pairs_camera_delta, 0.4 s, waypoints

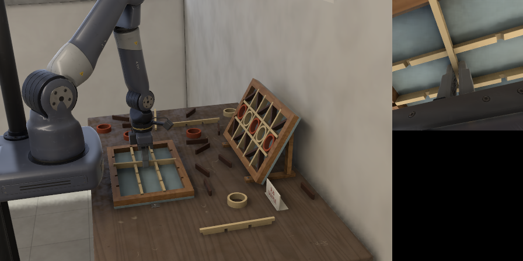R -167 106 1574, 3 91 41, 23 39 -89, 7. Base. Camera 755, -2 -91 -41

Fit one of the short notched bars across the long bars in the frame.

position x=+0 y=+1 z=-1 rotation rx=-0.2 ry=+0.5 rz=+0.3 grip=+13 | base forward=+0 left=+0 turn_left=+0.0
